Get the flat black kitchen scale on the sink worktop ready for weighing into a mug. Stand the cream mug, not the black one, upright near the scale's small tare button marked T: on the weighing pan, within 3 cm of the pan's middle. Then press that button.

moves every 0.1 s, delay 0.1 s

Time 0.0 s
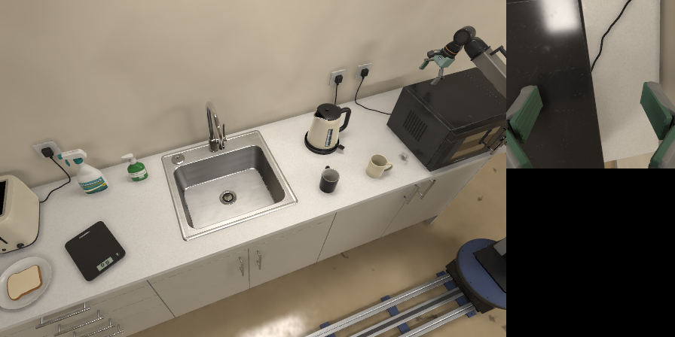C551 R711735581471595505474487596096e743691561

hold
R499498491499505502500
R497496477498513505500
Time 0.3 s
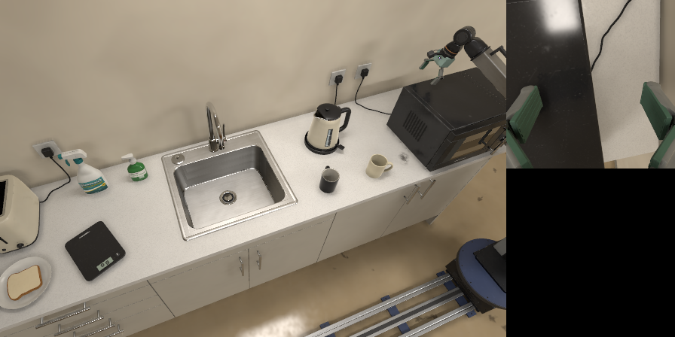C551 R711735581470595506475487596096e743691560

R494493459496522509500
R493490445495529512500
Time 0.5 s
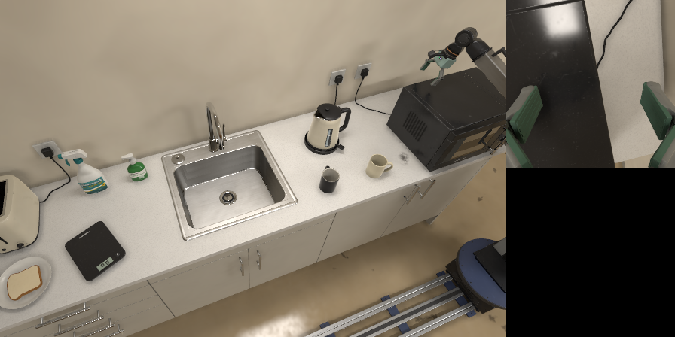C551 R710734575467594507486488598096e744691554

R491489438494533513500
R492489435494535514500
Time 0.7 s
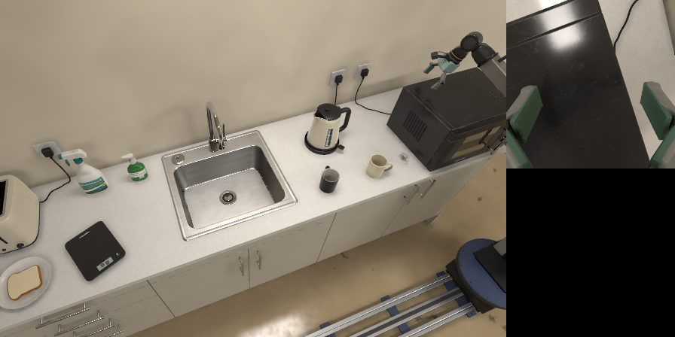C551 R709732565462592511506491599096e746691543

R492490442494531513500
R494492453495525511500
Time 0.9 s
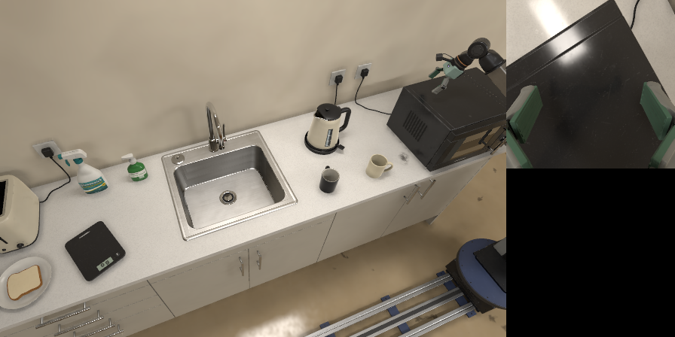C551 R707730554457589516526495597096e748691530

R496494470497517507500
hold
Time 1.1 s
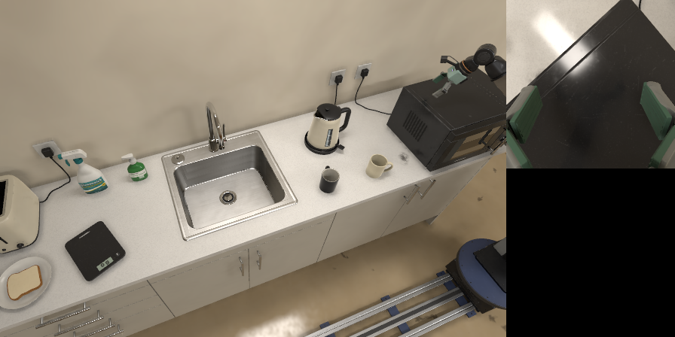C551 R707729548455587519537499593096e749691523

hold
hold
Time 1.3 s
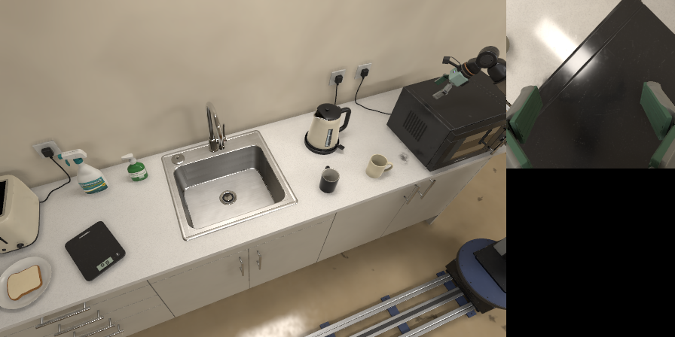C551 R707729547455587520540500592096e749691521

hold
hold
B504500501
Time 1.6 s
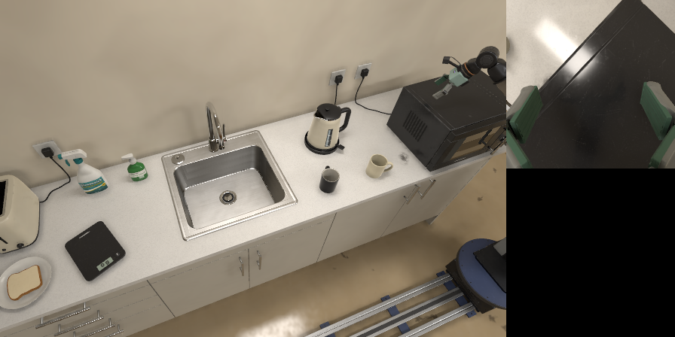C551 R707729547455587520540500592096e749691521

B515500505
R499501499 B530500509
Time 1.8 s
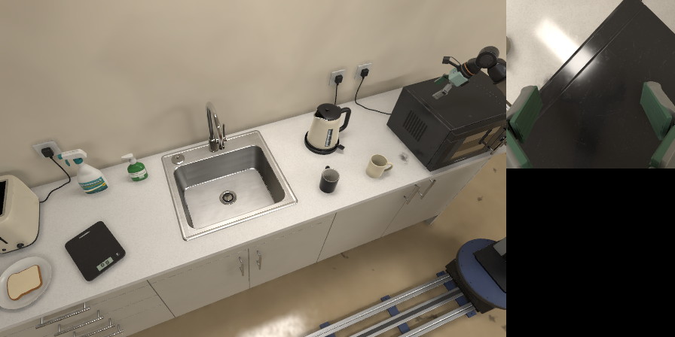C551 R704729545454587520539500592096e746691520

R497501498500500500500 B543500514
R498501499 B553500517
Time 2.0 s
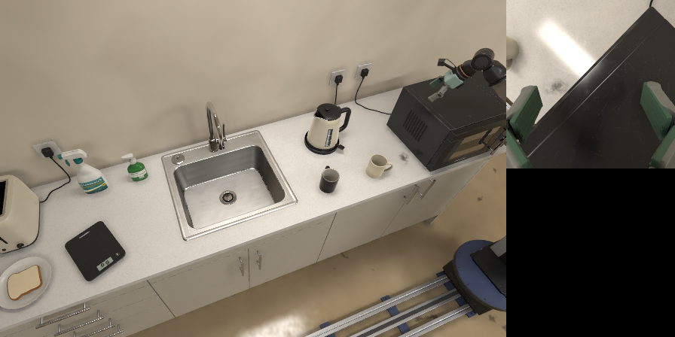C551 R694729539454587519538500593096e737692514

B559500519
B561499519
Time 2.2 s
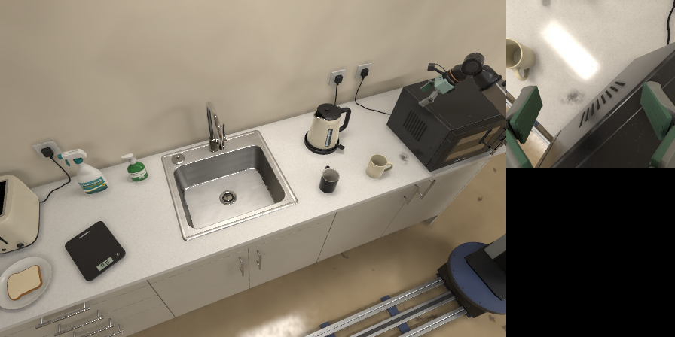C551 R679729529453587517535500594096e723692506

B559497518
B552496516
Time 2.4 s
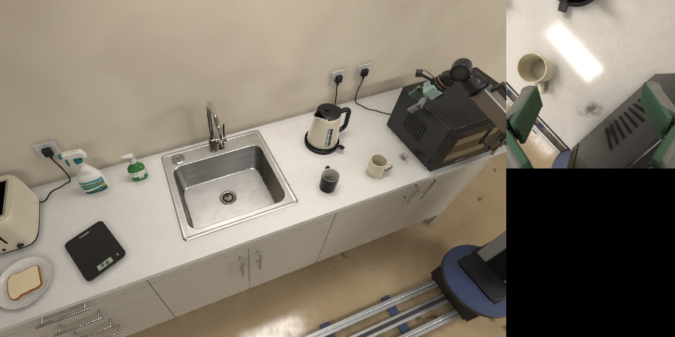C551 R664729520453587516532500595096e708692498

B542497513
B529498510
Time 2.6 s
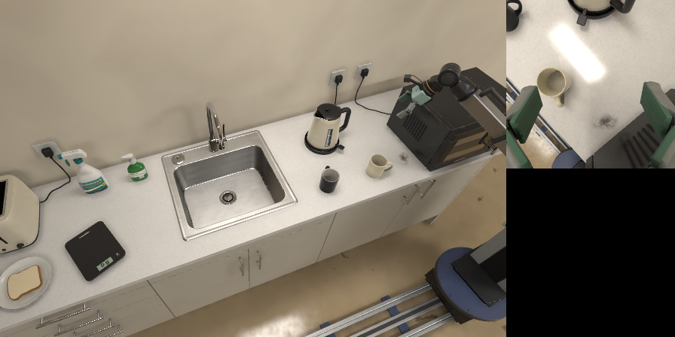C551 R652729513453587515530500595096e697692492

B514499505
hold
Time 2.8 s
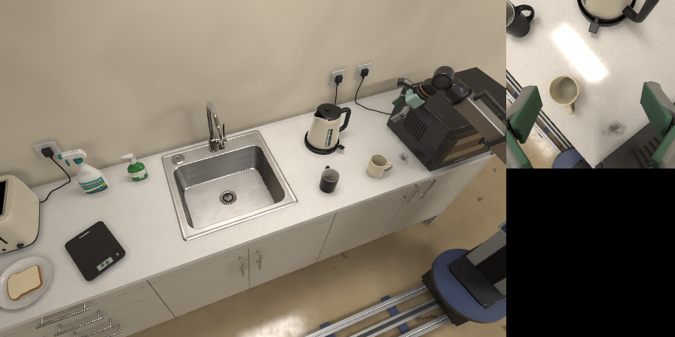C551 R647729509453587515530500596096e693692489

hold
hold
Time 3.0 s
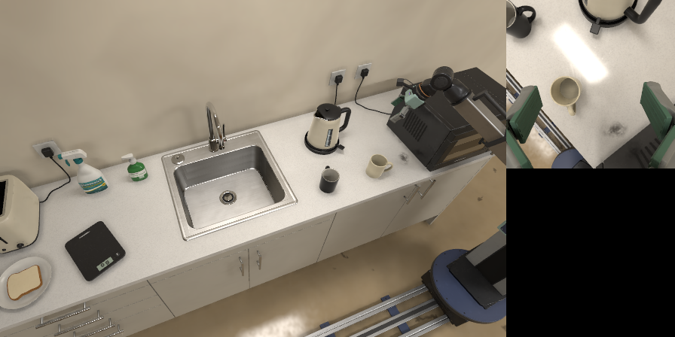C551 R649729510453587515530500595096e693692489

hold
hold
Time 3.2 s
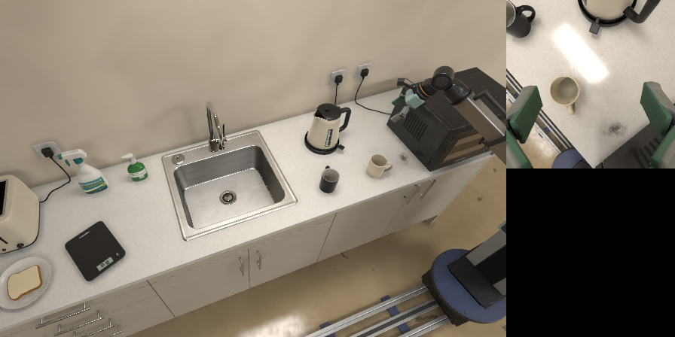C551 R649729510453587515530500596096e694692489

R501514495500499500500
R501530489
R502547482500498500500
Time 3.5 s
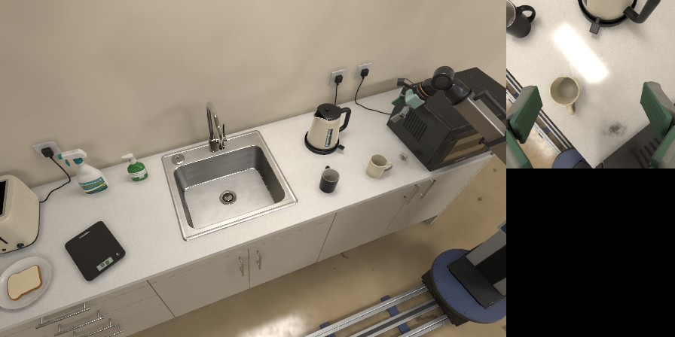C551 R649731509452587515529500596096e694695488

R503557478500498500500
R504562477500497500500
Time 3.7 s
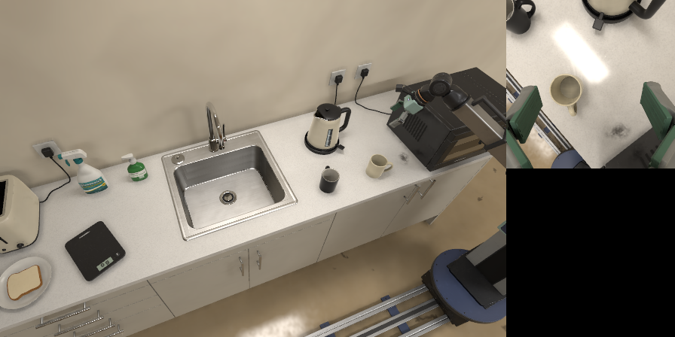C551 R649739506452587514528500596096e695703485

R503564476500497500500
R503564476500497500500
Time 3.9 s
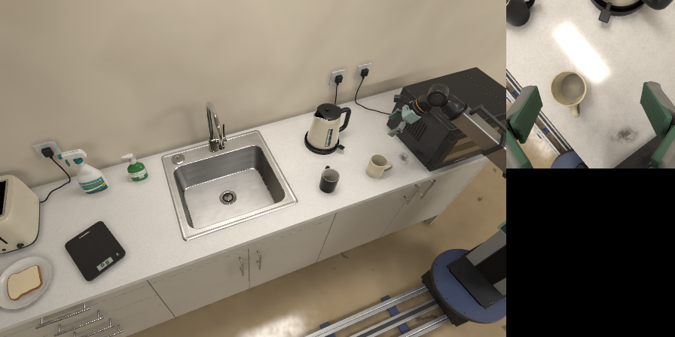C551 R649750502452587513527500596096e696713481

R503562476500497500500
R503552480500497500500
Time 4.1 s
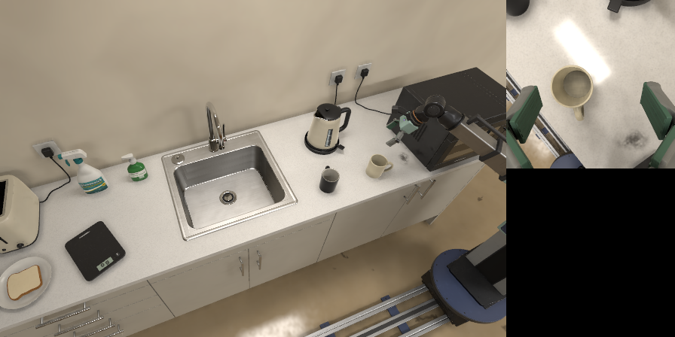C551 R650761498452587513525500597096e697722478

R503540485
R502523491
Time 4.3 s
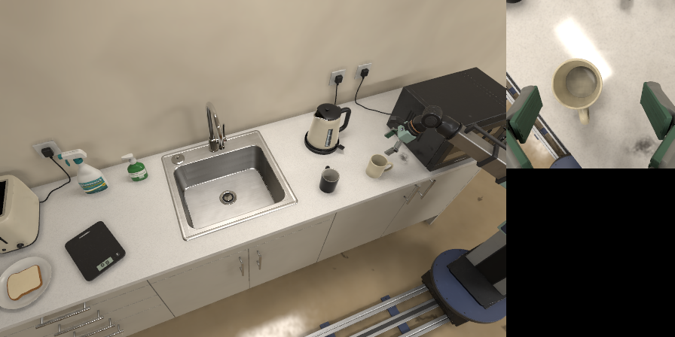C551 R650770495452587512523500597096e698729475

R501511496
hold
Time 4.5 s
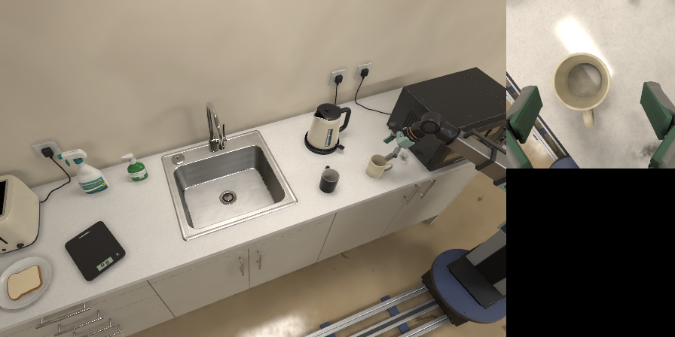C551 R651774493452587512523500597096e699732475

hold
hold
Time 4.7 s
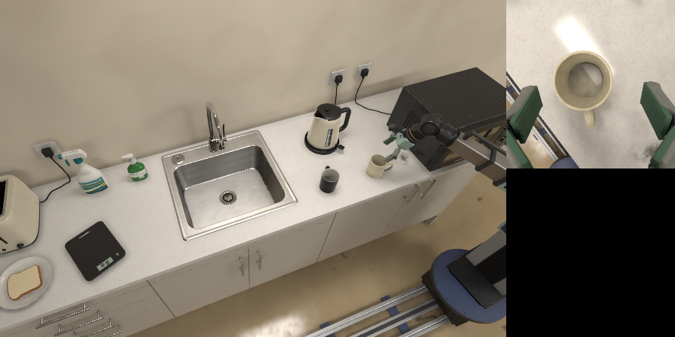C551 R651774493452587511523500597096e699732475

R500500500
R499502500
R497513498
R494526496
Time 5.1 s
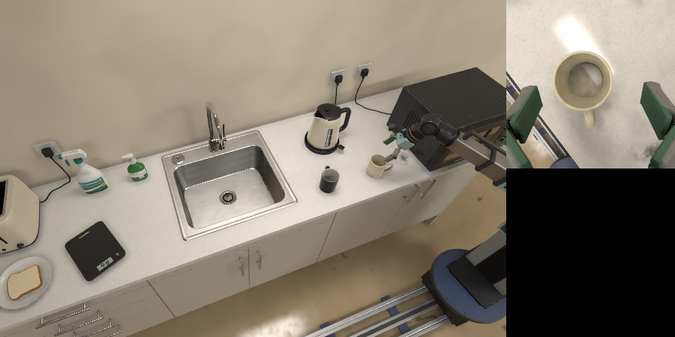C551 R651774493452587511523500597096e699732474

R491538495
R490543495
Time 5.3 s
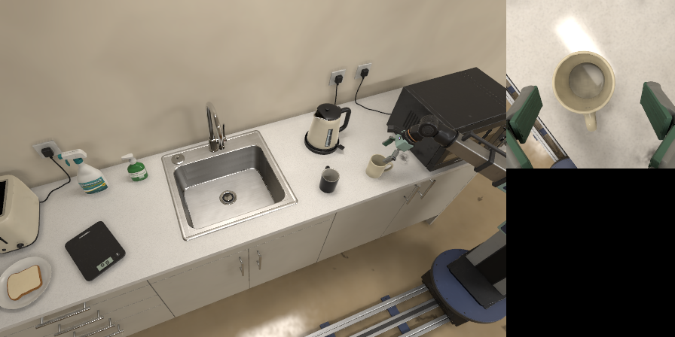C551 R649779493452587511523500597096e697737474

R491540496
R493534498
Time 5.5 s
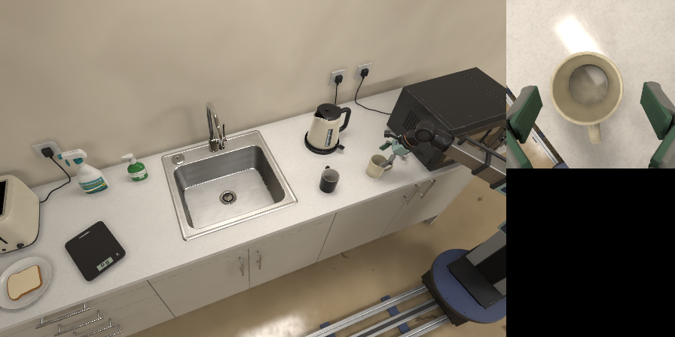C551 R648786492452587511523500597096e696744473

R495526499
R497520500
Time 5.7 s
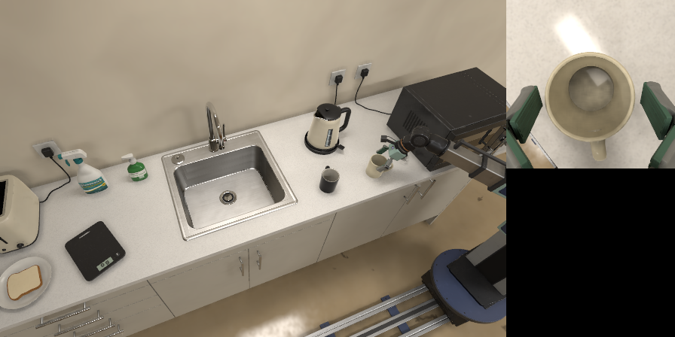C551 R646792491452587511523500597096e695748473

R499512500
hold
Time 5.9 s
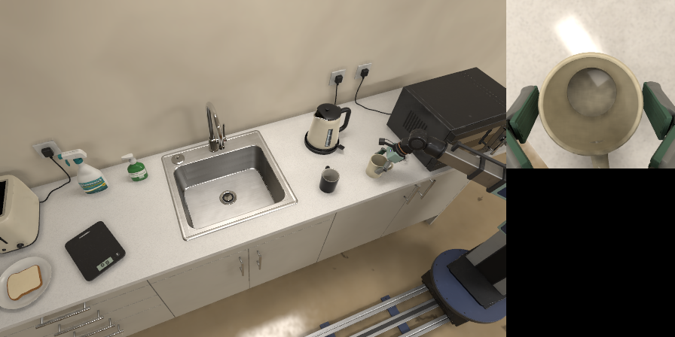C551 R646795491452587511523500597096e695750473

hold
R500501500500500500466
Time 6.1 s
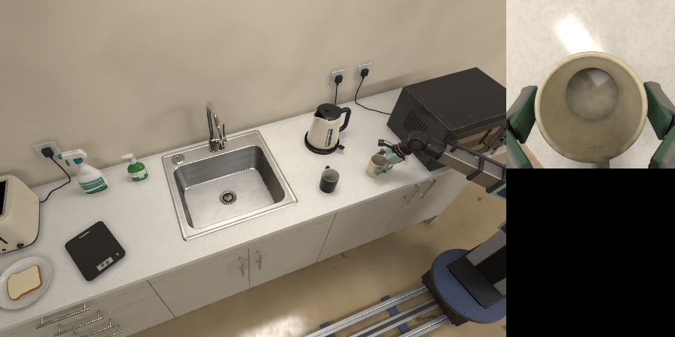C551 R646796491452587511523500597096e695750473

hold
hold
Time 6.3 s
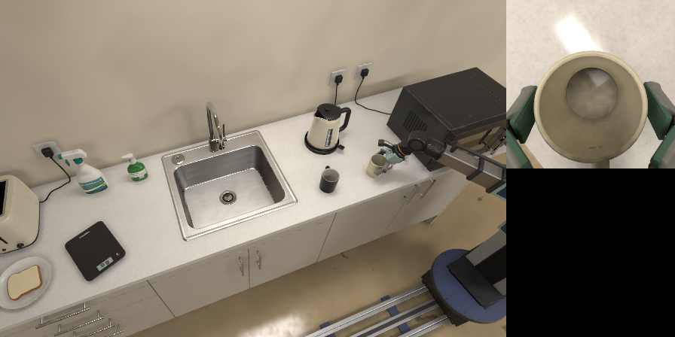C551 R646796491452587511523500597091e695751473

hold
hold
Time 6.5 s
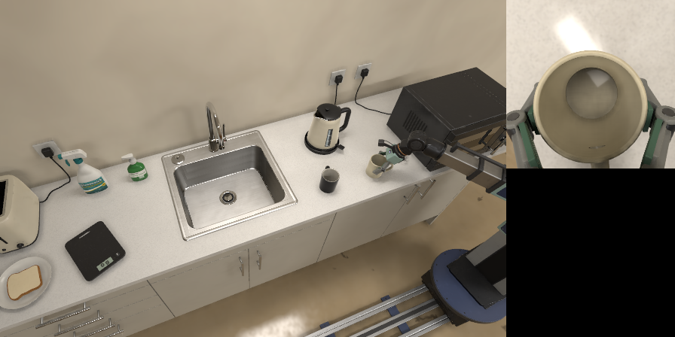C551 R646796491452587511523500597077e695751473

hold
R498485500500500500490
R493470499500499500490
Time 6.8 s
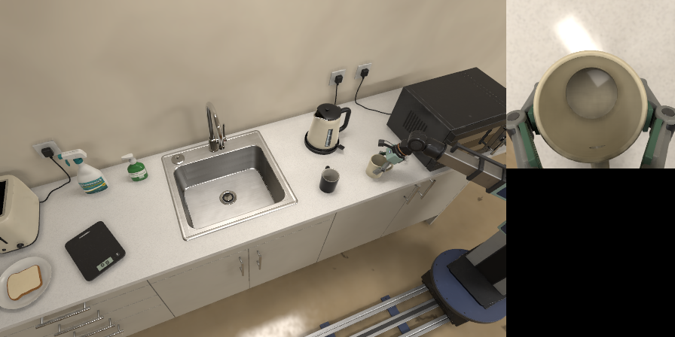C551 R646796491452587511523500597077e695750473

R479457496500497500490
R463454492500496500500
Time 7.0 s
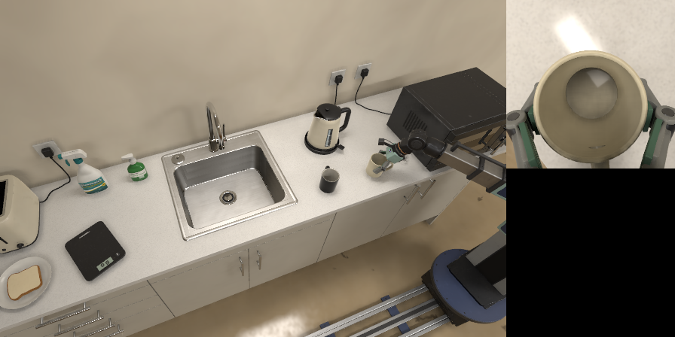C551 R645791491451587511522500597077e693744473

R449458490500494500500
R442462488500493500500
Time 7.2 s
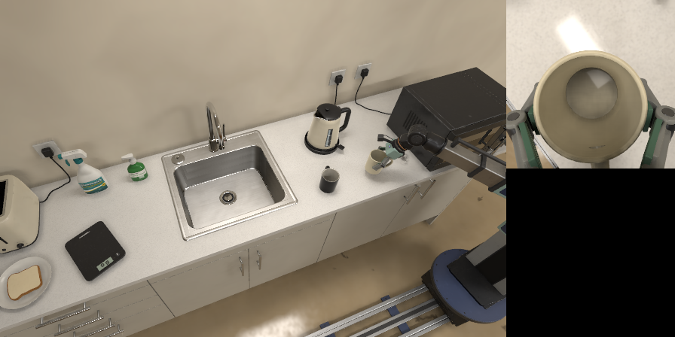C551 R638783490451587510520500598077e685738473

R439465487500493500500
R439467487500493500500
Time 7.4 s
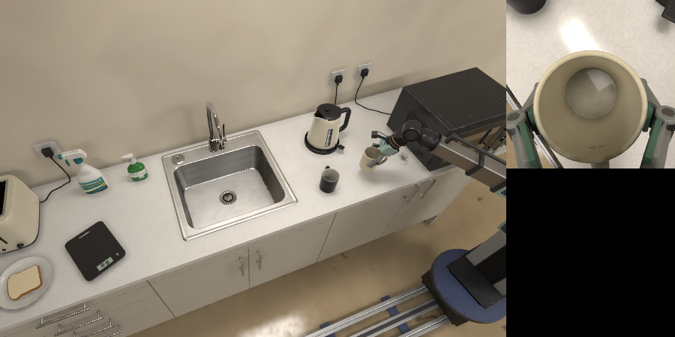C551 R628777488451587508516500599077e675732473

R439467487500493501500
R441468488500493501500
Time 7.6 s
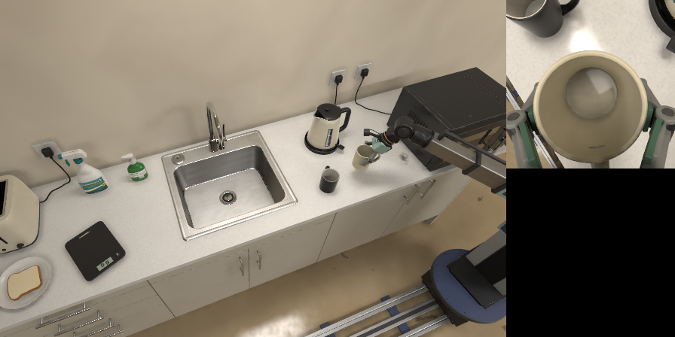C551 R618772485451587506512500599077e665727472

R450473489500494501500
R462479491500496500500
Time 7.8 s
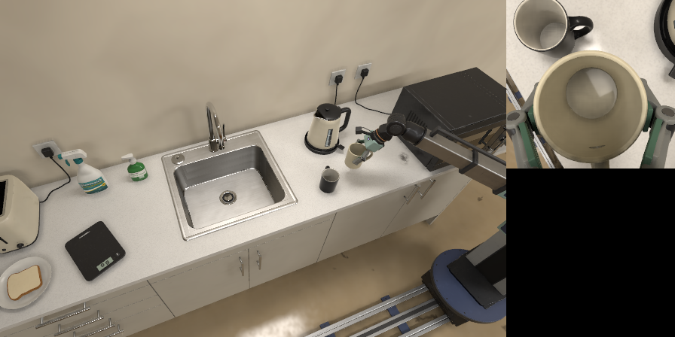C551 R608766483450587504508500600077e656723472

R478488495499497500500
R490493497
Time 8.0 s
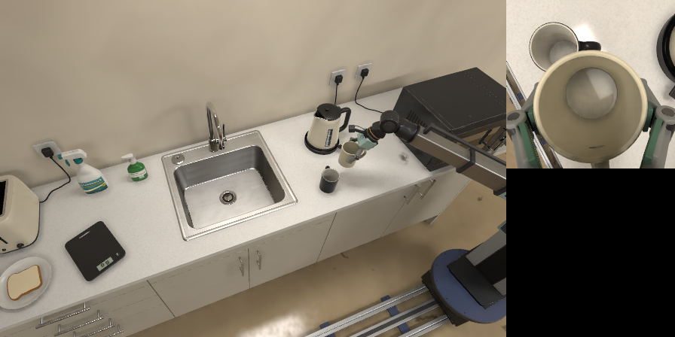C551 R602763482451587503505500600077e651720471

hold
hold
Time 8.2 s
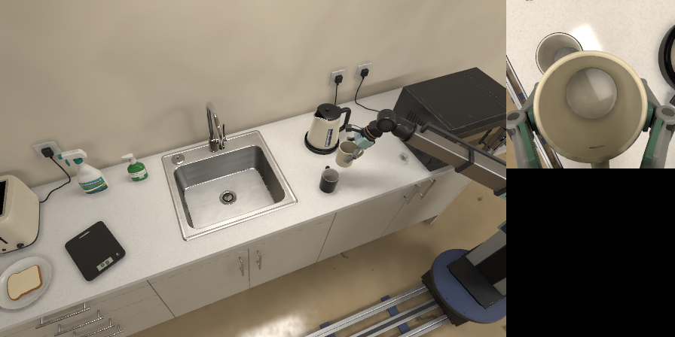C551 R600762482450587502504500600077e651720472

hold
hold
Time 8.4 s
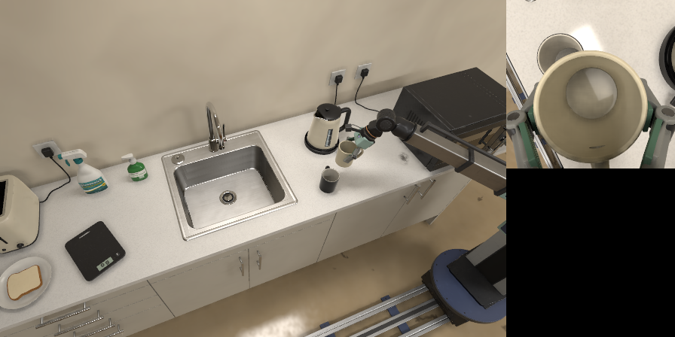C551 R600762482450587502504500600077e651720472

hold
hold
R501499501
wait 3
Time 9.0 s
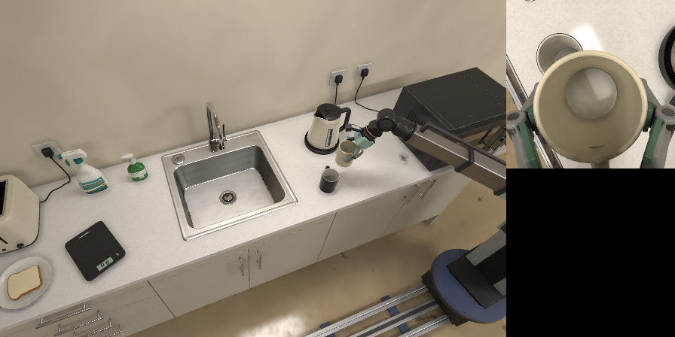C551 R600762482450587502504500600077e651720472

B504500500
B509499500
B515498500
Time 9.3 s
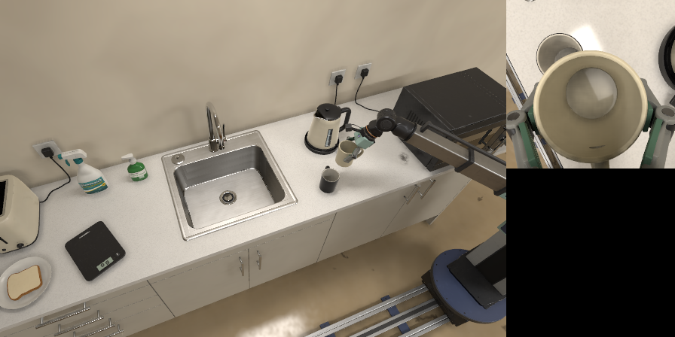C551 R600762481450587502504501600077e650720471

B520498500
B525498500
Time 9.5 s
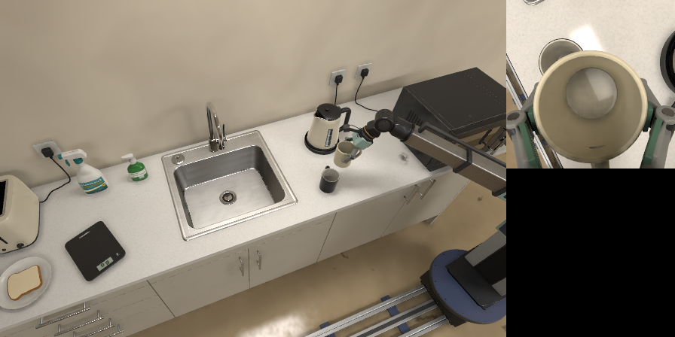C551 R596762480450587502504501600077e646720470

B530497499
B534496499
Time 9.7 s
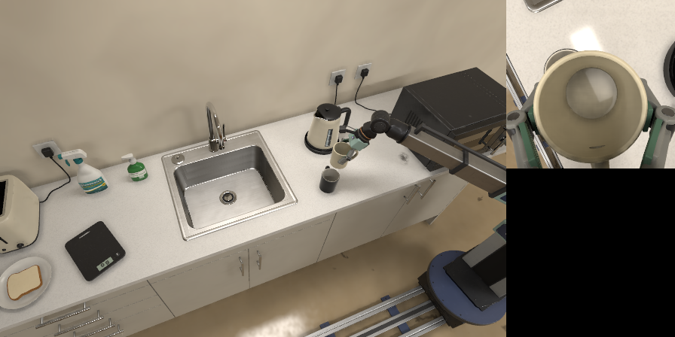C551 R591762478450587502504500600077e640720468

R500500500 B539496500
B543496500
